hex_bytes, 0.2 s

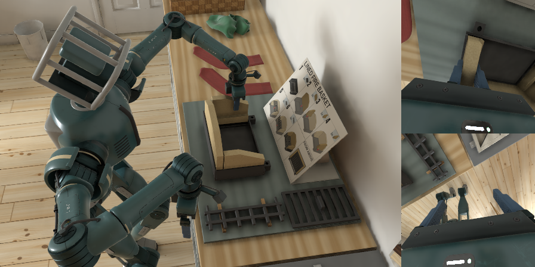R -39 941 550, 0 100 -1, -13 -1 -99, 110. L 131 1096 1154, -1 100 0, 14 0 -99, 25. Base. Camera 1225, -1 74 67, 100 1 0

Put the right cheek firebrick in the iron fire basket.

8008008008008008000008057F5843800800800FFF800800800
